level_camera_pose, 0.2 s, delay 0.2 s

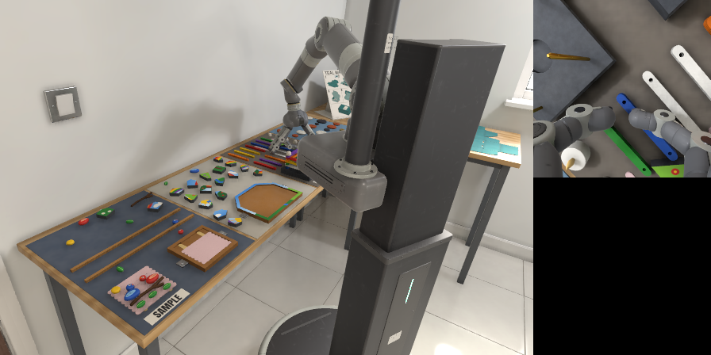R 173 587 1472, 18 97 -14, -97 15 -20, 14, tips 0 -20 158, 30 125 157, 0 18 160, -30 125 156. Base. Camera 1414, 2 45 89, 100 -4 0
R543647618518597486403515480014t500500500i500500500m500500500r500500500 B500500500

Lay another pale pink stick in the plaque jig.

R542647616519597486403516480014i500499500r500499501
